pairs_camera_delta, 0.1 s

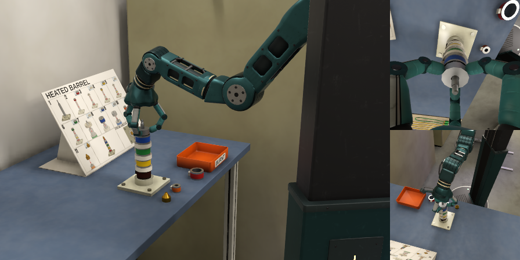R -158 11 1476, 0 95 32, 74 22 -64, 38, tips 0 -27 136, 24 14 136, -24 14 136. Base. Camera 652, 0 -95 -32

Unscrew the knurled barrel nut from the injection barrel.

position x=+1 y=+1 z=+0 rotation rx=-0.6 ry=+21.8 rz=+7.3 grip=+4 thumb thumb_x=+0 thumb_y=-3 thumb_z=+0 index index_x=+2 index_y=+1 index_z=+0 middle middle_x=+0 middle_y=+1 middle_z=+0 | base forward=+0 left=+0 turn_left=+0.0
